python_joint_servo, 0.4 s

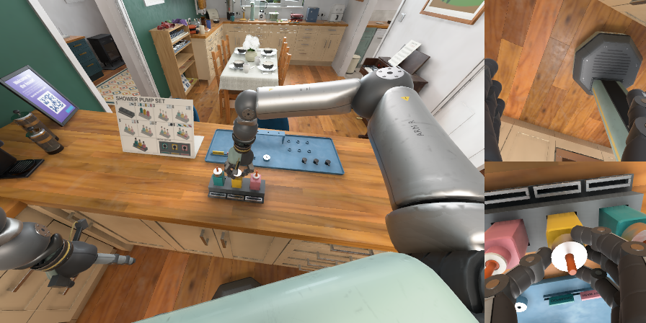R joints 100 28 -106 102 -71 5 95, 532 -88 1063, 6 10 -99, 36 93 11, 30, tips 0 -21 145, 23 15 145, 0 27 147, -23 15 145. L joints 125 85 -134 143 -82 -6 -124, 298 362 1039, 0 0 -100, 0 -100 0, 126, tips 0 76 145, 23 -74 147, 0 -74 147, -23 -74 147. Torso joints 864. Base. Camera 131 -15 1589, 65 -14 -75, -22 -98 0
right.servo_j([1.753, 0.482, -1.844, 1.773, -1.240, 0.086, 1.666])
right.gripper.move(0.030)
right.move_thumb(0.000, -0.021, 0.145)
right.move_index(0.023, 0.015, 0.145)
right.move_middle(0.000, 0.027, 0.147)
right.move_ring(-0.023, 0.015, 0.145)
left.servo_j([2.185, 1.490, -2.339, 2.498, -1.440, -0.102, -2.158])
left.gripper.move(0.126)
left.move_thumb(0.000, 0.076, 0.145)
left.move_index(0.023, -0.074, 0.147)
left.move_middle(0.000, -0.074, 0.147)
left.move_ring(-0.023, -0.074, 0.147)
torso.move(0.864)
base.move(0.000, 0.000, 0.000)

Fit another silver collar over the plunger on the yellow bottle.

right.servo_j([1.768, 0.436, -1.867, 1.802, -1.262, 0.023, 2.579])
right.gripper.move(0.016)
right.move_thumb(0.000, -0.010, 0.141)
right.move_middle(0.000, 0.007, 0.141)
left.servo_j([2.180, 1.486, -2.344, 2.495, -1.432, -0.108, -2.160])
torso.move(0.866)
